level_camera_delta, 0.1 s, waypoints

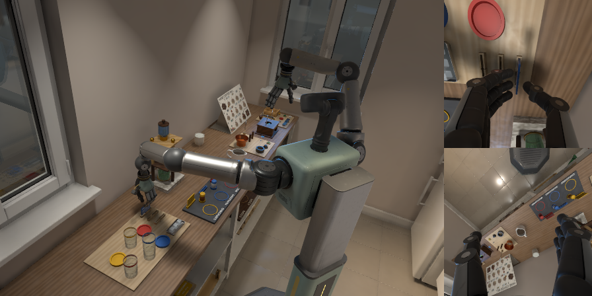R 368 636 1563, 0 100 0, -87 0 -50, 126, tips 0 -75 145, 23 74 147, 0 74 147, -23 74 147. L -298 1102 1245, 0 100 0, -90 0 44, 16, tips 0 18 145, 23 -16 147, 0 -16 146, -23 -16 146. Base. Camera 1198, 5 52 85, 100 -9 0

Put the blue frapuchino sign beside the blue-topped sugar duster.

R500500500500500500500 L501500501500500500501t500500500i500500500m500499500r500499500 B500500500
